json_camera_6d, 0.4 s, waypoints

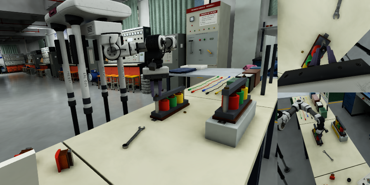R 81 6 727, 7 97 25, -100 7 1, 21. Base. Camera 312, -7 -97 -25
{"arm": {"position": [0.081, 0.006, 0.727], "rotation": [0.007, 0.248, -0.969, -0.998, 0.070, 0.010], "gripper": 0.021}, "base": [0.000, 0.000, 0.000]}

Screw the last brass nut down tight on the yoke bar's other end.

{"arm": {"position": [0.081, 0.006, 0.727], "rotation": [0.000, 0.247, -0.969, -0.998, 0.067, 0.017], "gripper": 0.026}, "base": [0.000, 0.000, 0.000]}
